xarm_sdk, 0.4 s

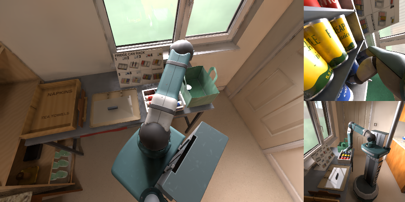R 199 -464 857, -31 -32 -89, 76 -65 -3, 47, tips 16 15 125, 22 77 125, 4 77 125. Base. Head -52 58. Camera -18 118 1742, 32 -42 -85, -79 -61 0
arm.set_servo_cartesian([199.0, -463.6, 856.8, -178.2, 26.5, 50.3])
arm.set_gripper_position(420)
arm.move_thumb(16.3, 14.6, 124.6)
arm.move_index(21.7, 76.9, 125.3)
arm.move_middle(4.4, 77.3, 125.4)
base.move(0.0, 0.0, 0.0)
head.move(-52.1, 58.1)

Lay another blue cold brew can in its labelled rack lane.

arm.set_servo_cartesian([199.8, -463.9, 857.5, -178.2, 26.5, 50.5])
arm.set_gripper_position(535)
arm.move_thumb(15.8, 6.5, 124.1)
arm.move_index(22.0, 85.4, 125.3)
arm.move_middle(4.4, 85.5, 125.5)
